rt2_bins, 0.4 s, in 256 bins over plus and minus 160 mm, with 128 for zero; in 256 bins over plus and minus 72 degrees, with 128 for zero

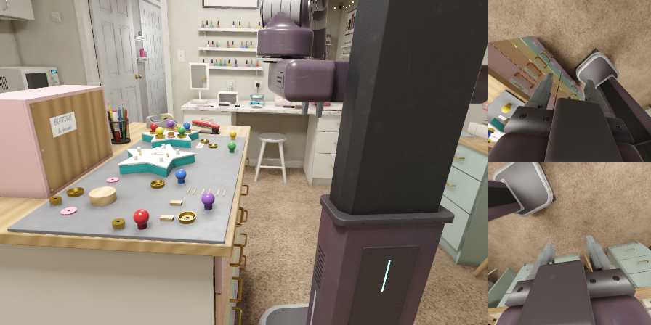R 349 -259 178, 0 0 -100, 98 -22 0, 63. L 506 -49 139, 0 0 -100, -84 -54 0, 63. Base. Camera -646 351 348, 93 -10 -35, -10 -100 2

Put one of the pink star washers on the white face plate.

0 128 128 128 128 128 128 84 108 166 125 128 128 128 92 128 128 128
